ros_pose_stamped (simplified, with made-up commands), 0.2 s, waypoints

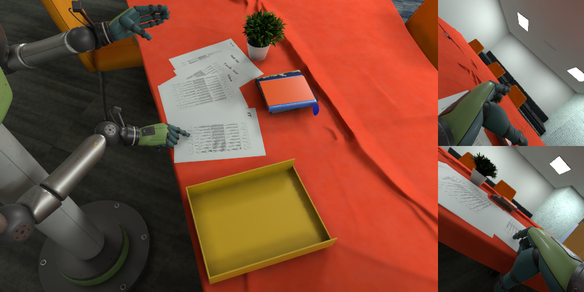R 465 153 745, 43 13 -89, 87 22 45, 72, tips 15 -12 123, 15 106 124, 6 44 74, -10 40 66, -22 39 60. L 445 335 1077, 95 -32 2, -31 -94 -13, 96, tips 15 12 123, 21 -106 124, 4 -106 125, -13 -107 122, -28 -104 102. Camera 627 -459 1583, 0 58 -82, 100 0 0
right_pose: {position: {x: 0.4653, y: 0.1530, z: 0.7453}, orientation: {x: 0.596, y: 0.769, z: 0.186, w: 0.135}}
right_gripper: {position: 0.0718}
right_thumb: {thumb_x: 0.0151, thumb_y: -0.0123, thumb_z: 0.1230}
right_index: {index_x: 0.0154, index_y: 0.1056, index_z: 0.1237}
right_middle: {middle_x: 0.0059, middle_y: 0.0435, middle_z: 0.0741}
right_ring: {ring_x: -0.0103, ring_y: 0.0401, ring_z: 0.0665}
right_little: {little_x: -0.0216, little_y: 0.0391, little_z: 0.0599}
left_pose: {position: {x: 0.4445, y: 0.3354, z: 1.0774}, orientation: {x: 0.683, y: -0.159, z: 0.709, w: 0.069}}
left_gripper: {position: 0.0960}
left_thumb: {thumb_x: 0.0150, thumb_y: 0.0119, thumb_z: 0.1231}
left_index: {index_x: 0.0211, index_y: -0.1056, index_z: 0.1242}
left_middle: {middle_x: 0.0040, middle_y: -0.1062, middle_z: 0.1253}
left_ring: {ring_x: -0.0126, ring_y: -0.1069, ring_z: 0.1215}
left_little: {little_x: -0.0281, little_y: -0.1044, little_z: 0.1022}

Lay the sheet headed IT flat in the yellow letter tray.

right_pose: {position: {x: 0.4549, y: 0.1498, z: 0.7388}, orientation: {x: 0.598, y: 0.772, z: 0.174, w: 0.125}}
right_gripper: {position: 0.0720}
right_thumb: {thumb_x: 0.0149, thumb_y: -0.0120, thumb_z: 0.1231}
right_index: {index_x: 0.0158, index_y: 0.1056, index_z: 0.1242}
right_middle: {middle_x: 0.0059, middle_y: 0.0435, middle_z: 0.0740}
right_ring: {ring_x: -0.0104, ring_y: 0.0402, ring_z: 0.0671}
right_little: {little_x: -0.0211, little_y: 0.0382, little_z: 0.0604}
left_pose: {position: {x: 0.4444, y: 0.3354, z: 1.0775}, orientation: {x: 0.683, y: -0.159, z: 0.709, w: 0.069}}
